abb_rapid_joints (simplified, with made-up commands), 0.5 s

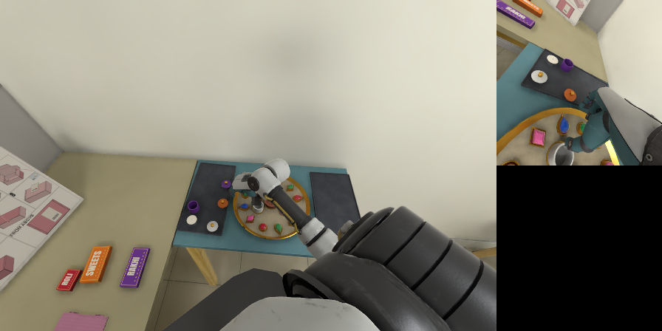R joints -3 21 103 38 -66 -29, 416 -284 837, 0 0 -100, 86 51 0, 45, tips 15 6 124, 15 87 126, 7 43 74, -10 41 66, -22 40 59. Torso joints 449. Base. Head -36 50. Camera 53 -50 1547, 52 -37 -77, -58 -81 0
MoveAbsJ [-3.1,21.5,102.7,38.4,-65.6,-28.6], v10, fine, tool0;
g_MoveTo 44.6;
Set_thumb [15.2,5.7,124.3];
Set_index [14.8,87.5,125.5];
Set_middle [6.6,43.2,73.6];
Set_ring [-9.7,40.6,65.6];
Set_little [-21.7,39.6,58.9];
Set_torso [448.9];
Set_base [0.0,0.0,0.0];
Set_head [-35.7,50.0];

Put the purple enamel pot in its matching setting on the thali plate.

MoveAbsJ [15.9,-0.7,85.0,26.1,-75.3,-47.4], v400, fine, tool0;
Set_thumb [15.2,5.3,124.3];
Set_index [14.9,87.5,125.5];
Set_middle [6.6,43.2,74.2];
Set_ring [-9.8,40.1,65.7];
Set_little [-20.7,38.6,59.8];
Set_base [0.1,0.1,0.0];
